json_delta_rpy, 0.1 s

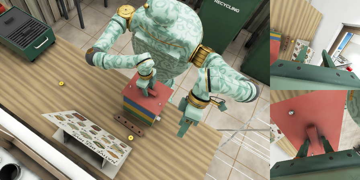R 377 89 258, 0 26 -97, -100 -1 0, 43. L 559 303 491, 48 6 -88, 86 18 48, 50. Base. Camera 853 245 1175, -42 -21 -88, -55 83 7

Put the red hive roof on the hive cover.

{"right": {"grip": 0.48}}
